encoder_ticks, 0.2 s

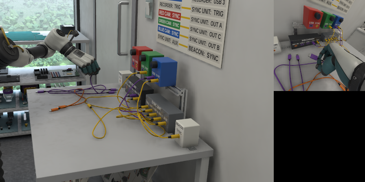R joints -18 33 108 -18 -86 116, 325 -507 107, 33 -18 -93, -13 -98 15, 0, tips 18 38 107, 19 53 108, 6 43 70, -10 41 62, -22 39 56. Torso joints 440. Base. Camera -856 -1208 494, 88 36 -31, 39 -92 3
1846,2423,3282,1839,1074,3369,0,18,38,107,19,53,108,6,43,70,-10,41,62,-22,39,56,440,0,0,2048

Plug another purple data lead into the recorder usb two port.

1978,2387,3104,1835,1022,3472,0,18,42,104,20,49,106,6,43,70,-10,41,62,-21,40,55,440,0,0,2048
